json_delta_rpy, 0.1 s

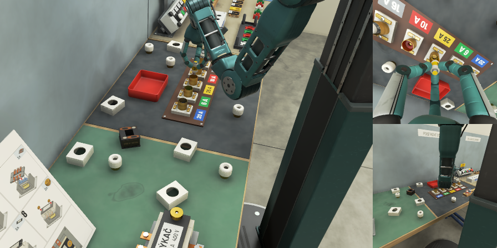R 230 -366 104, 0 0 -100, 32 95 0, 16, tips 0 -16 151, 15 8 152, -14 8 152. Base. Camera 423 771 749, -12 -77 -62, -99 10 8

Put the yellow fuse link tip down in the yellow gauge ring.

{"arm": {"position": {"x": 0.2, "y": -1.0, "z": -5.6}, "rotation": {"roll": 0.1, "pitch": 0.2, "yaw": -0.2}, "grip": 0.01}}
